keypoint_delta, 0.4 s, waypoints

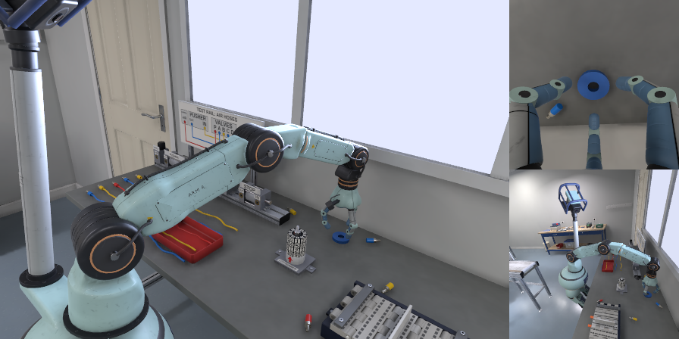R 295 609 937, 0 100 -1, -25 1 97, 70, tips 0 -43 146, 37 21 146, -37 22 146. Base. Camera 655, 1 40 92, 100 -2 0

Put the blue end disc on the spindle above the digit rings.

R502518500496500505500500493t500505500i496498500m504498500 B500500500
